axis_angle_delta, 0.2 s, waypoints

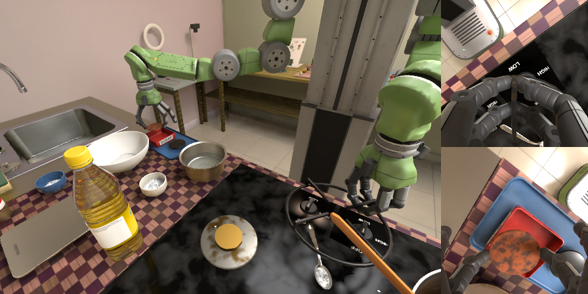R 428 -546 60, 0 0 -100, -65 76 0, 126, tips 18 -83 143, 18 79 144, -18 39 148, -18 -39 148. L 369 210 72, -4 3 -100, 55 84 0, 0, tips 19 6 146, 18 -9 146, -18 -5 145, -18 5 146. Base. Camera 797 192 444, -59 -58 -56, -68 74 -5

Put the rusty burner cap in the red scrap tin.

right position: 0.1 0.2 0.1; rotation: -0.17 0.30 -0.94 0.4; thumb: 0.0 0.0 0.0; index: 0.0 -0.1 0.0; middle: 0.0 -1.3 -0.1; ring: 0.0 1.3 -0.2
left position: 0.0 0.0 0.1; rotation: 0.91 0.40 0.11 0.3; thumb: 0.0 -2.3 -1.4; index: 0.0 3.4 -2.1; middle: 0.0 2.9 -1.9; ring: 0.0 -3.0 -2.1
base: 0.0 0.0 0.0
